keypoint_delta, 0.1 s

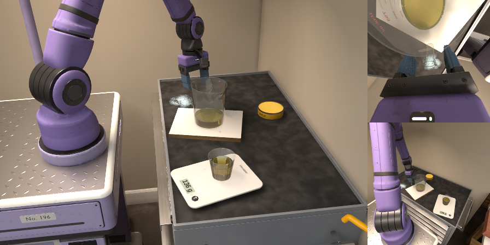R 19 578 1210, 7 99 -12, -86 0 -51, 62. Camera 714, -2 52 85, 100 4 0

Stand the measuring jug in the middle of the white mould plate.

R498460503500500500500500500
